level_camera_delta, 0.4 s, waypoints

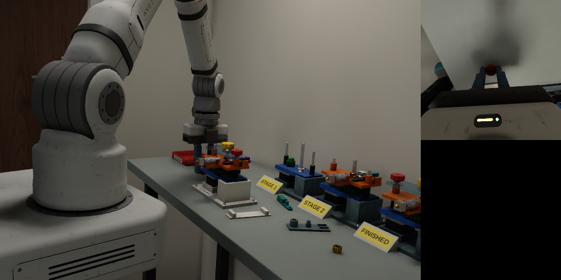R -2 316 1171, -1 100 -1, 91 1 41, 24. Base. Camera 349, 1 20 98, 100 -5 0

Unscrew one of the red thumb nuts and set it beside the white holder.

R500516501501503499477
